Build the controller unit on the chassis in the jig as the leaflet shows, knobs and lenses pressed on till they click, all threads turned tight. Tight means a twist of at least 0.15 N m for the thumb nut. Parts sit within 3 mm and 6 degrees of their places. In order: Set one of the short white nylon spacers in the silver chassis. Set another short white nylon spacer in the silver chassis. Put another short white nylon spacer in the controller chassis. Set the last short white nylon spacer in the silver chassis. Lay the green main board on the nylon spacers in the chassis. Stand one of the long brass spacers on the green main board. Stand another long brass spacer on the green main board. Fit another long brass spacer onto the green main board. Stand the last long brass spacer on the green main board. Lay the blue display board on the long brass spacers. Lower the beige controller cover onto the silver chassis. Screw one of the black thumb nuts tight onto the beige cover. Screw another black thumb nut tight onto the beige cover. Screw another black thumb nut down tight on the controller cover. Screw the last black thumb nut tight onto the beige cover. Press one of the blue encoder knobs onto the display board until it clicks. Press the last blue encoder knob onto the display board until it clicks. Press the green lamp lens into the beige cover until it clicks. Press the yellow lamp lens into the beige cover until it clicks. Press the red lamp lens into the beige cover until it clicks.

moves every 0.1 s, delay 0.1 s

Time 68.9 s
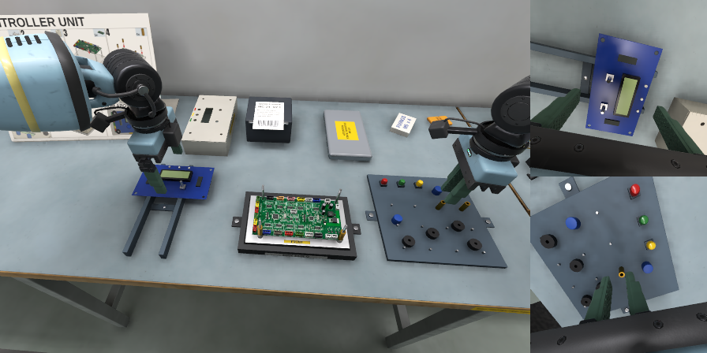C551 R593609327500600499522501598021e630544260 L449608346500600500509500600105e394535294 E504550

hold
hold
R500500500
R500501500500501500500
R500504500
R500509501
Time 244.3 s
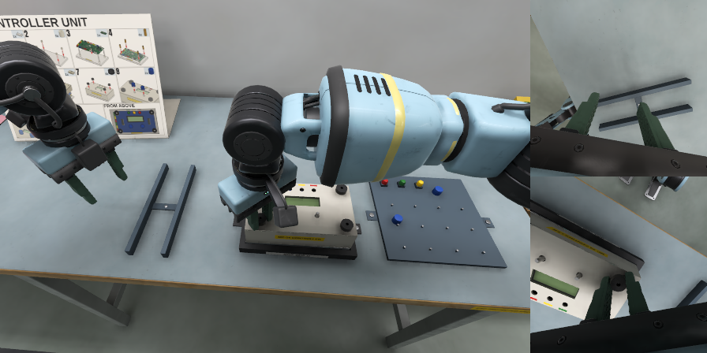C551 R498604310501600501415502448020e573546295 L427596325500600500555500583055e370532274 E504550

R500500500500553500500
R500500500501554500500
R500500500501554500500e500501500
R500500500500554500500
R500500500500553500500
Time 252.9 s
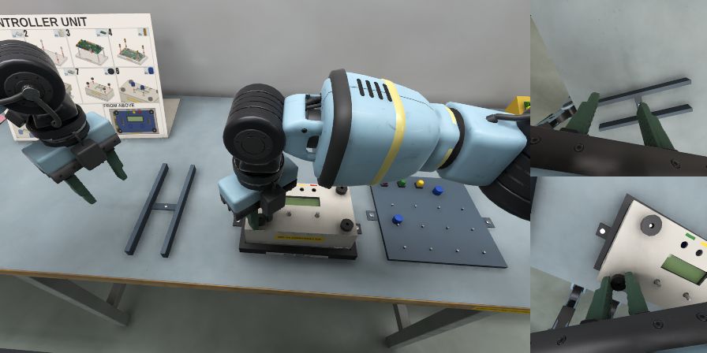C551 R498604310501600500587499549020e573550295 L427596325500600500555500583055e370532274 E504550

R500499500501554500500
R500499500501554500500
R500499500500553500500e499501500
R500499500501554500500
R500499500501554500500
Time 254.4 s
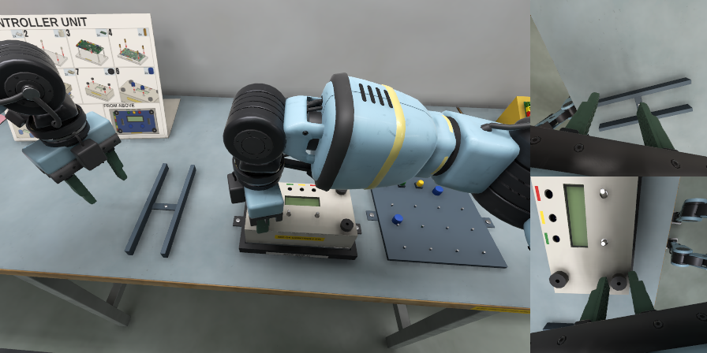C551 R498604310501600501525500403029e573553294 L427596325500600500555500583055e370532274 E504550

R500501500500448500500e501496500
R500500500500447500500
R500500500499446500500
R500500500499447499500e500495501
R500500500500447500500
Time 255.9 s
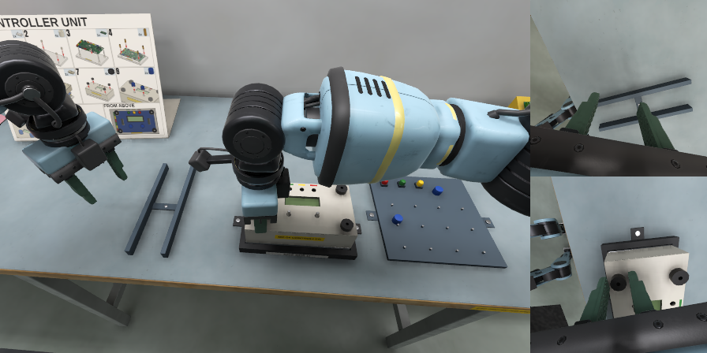C551 R498604310501600500485500599029e573548295 L427596325500600500555500583055e370532274 E504550

R500500500500447500500
R500500500500446500500
R500500500500447500500
R500500500500447500500e501496500
R500500500500446500500
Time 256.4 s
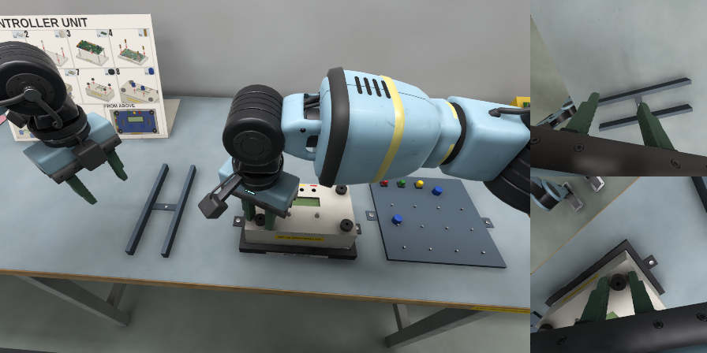C551 R498604310501600501404501529029e573547295 L427596325500600500555500583055e370532274 E504550

R500500500500446500500
R500500500500447500500
R500500500500447500500e501496500
R500500500500446500500
R500500500500446499500
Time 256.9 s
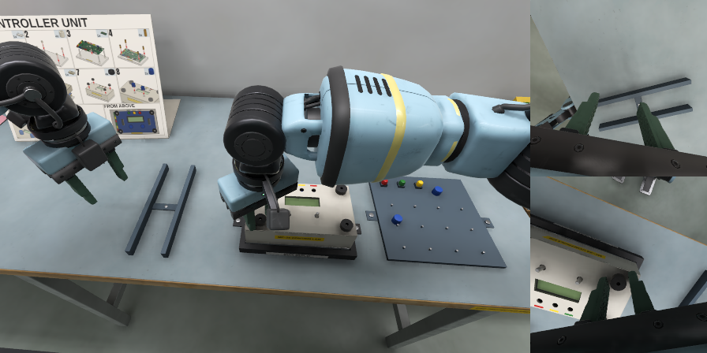C551 R498604310501600501419501441029e573546295 L427596325500600500555500583055e370532274 E504550

R500500500500450499482
R500500500499471500500
R500500500499495500500
R500500500500522500500e501498500
R500500500500543500500
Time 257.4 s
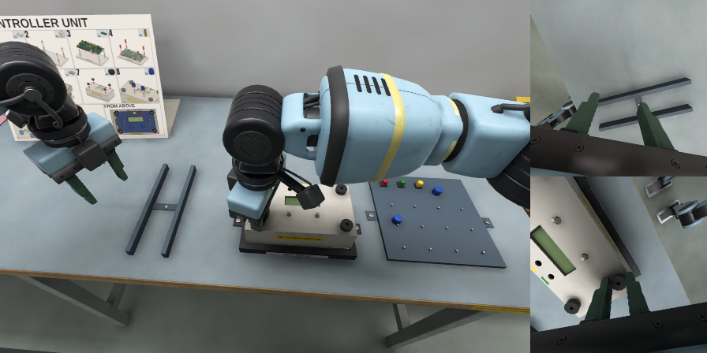C551 R498604310501600501458501409021e573546295 L427597325500600500555500583055e370532274 E504550

R500500500500553500500
R500500500501555500500e500500500
R500500500501554500500
R500500500501553500500
R500500500500554500500e500501500
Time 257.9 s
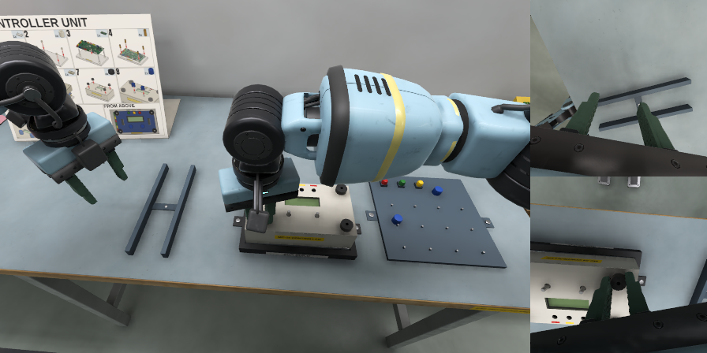C551 R498604310501600501401501486021e573546295 L427596325500600500555500583055e370532274 E504550

R500500500500554500500
R500500500500554500500
R500500500500554500500e499501500
R500500500500555500500
R499500500501555500500
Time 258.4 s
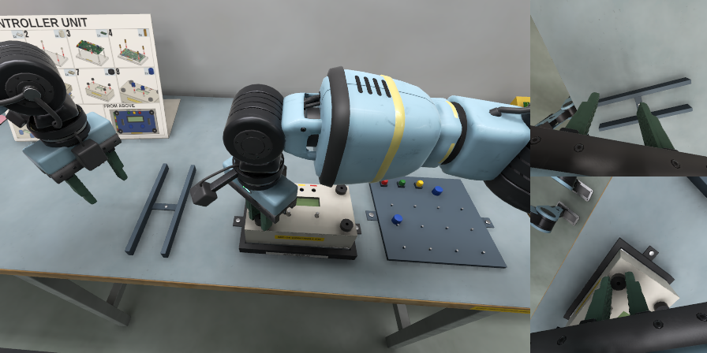C551 R498604310501600500437501578021e573547295 L427596325500600500555500583055e370532274 E504550

R499500500501554500500
R499500500500553500500e500500500
R499500500500554500500
R499500500501554500500
R499500500501554500500
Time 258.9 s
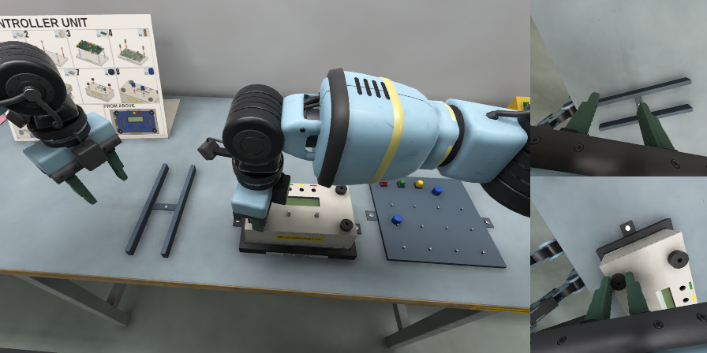C551 R498604310502600500535500594020e573549295 L427596325500600500555500583055e370532274 E504550

R499500500501553500500e501501500
R499500500501554501500
R500500500501554500500
R500500500500554500500e500502500
R500500500500554500500
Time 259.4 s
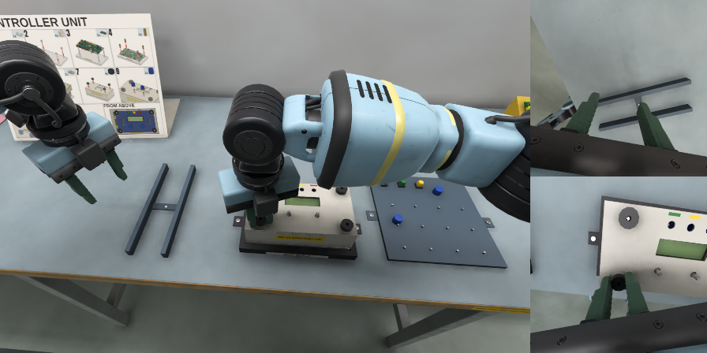C551 R498604310501600500598499519020e573550295 L427596325500600500555500583055e370532274 E504550

R500500500500555500500
R500500500500556500500
R500500500501556500500e502503499
R500500500501552500500
R500500500500532500500
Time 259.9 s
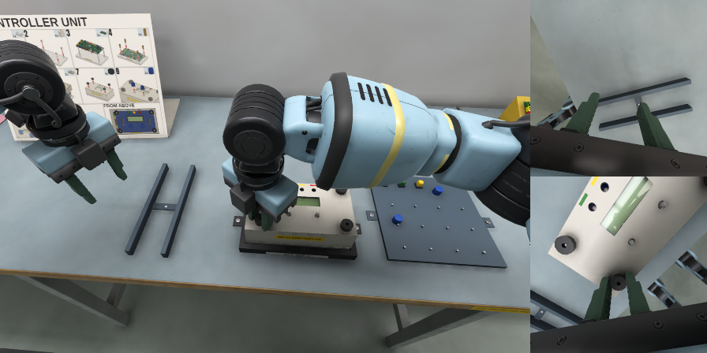C551 R498604310501600501568500426022e573552295 L427596325500600500555500583055e370532274 E504550

R500500500500512500500
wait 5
R500501500
hold
hold
R500501500500516500500
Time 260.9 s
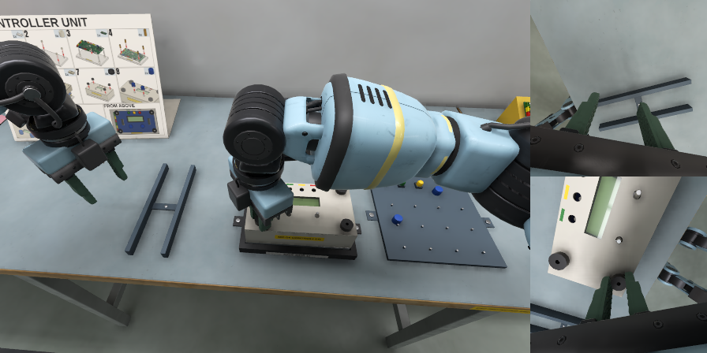C551 R498604310501600501552500415020e573553294 L427596325500600500555500583055e370532274 E504550

R500501500500530500500e500500500
R500501500500523500500
hold
hold
hold
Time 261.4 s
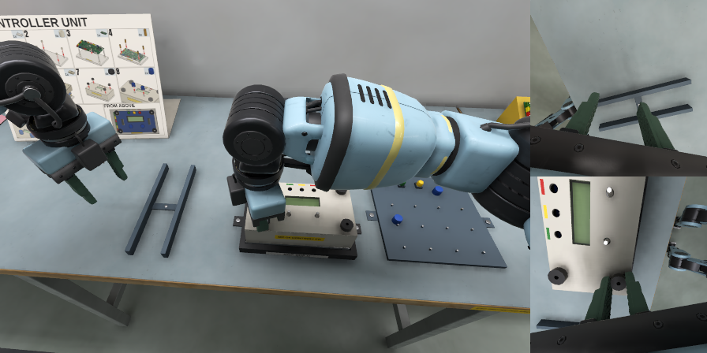C551 R498604310501600501526500404020e573553294 L427596325500600500555500583055e370532274 E504550

R500501500500502500510
R500501500500502500509
hold
hold
R500496500
R500490500
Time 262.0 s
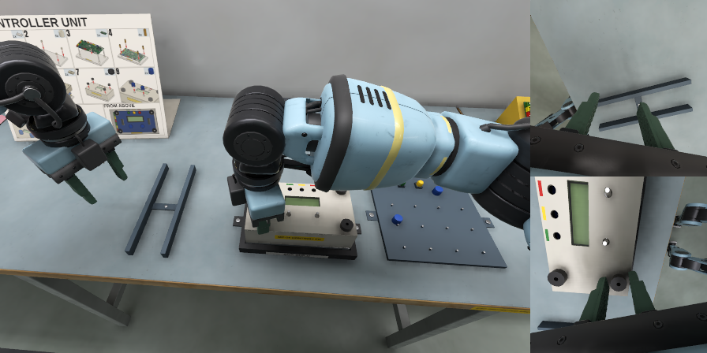C551 R498604310501600501525500403029e573553294 L427596325500600500555500583055e370532274 E504550

R504485502500498500500
R512483504500494500500
R525485507500491500500
R539488511500488500500
R547492514500486500500
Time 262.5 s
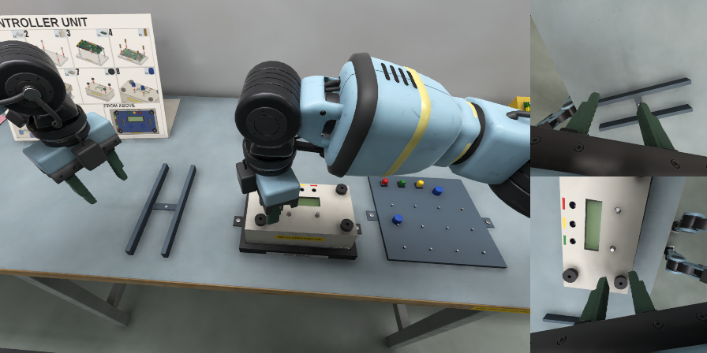C551 R506596312501600501535500406029e583549293 L427596325500600500555500583055e371532274 E504550

R549496514500486500500e541495487
R550498514500487500500e540495485
R550500514499488500500e538497483
R550502514499488500500
R550503515500488500500
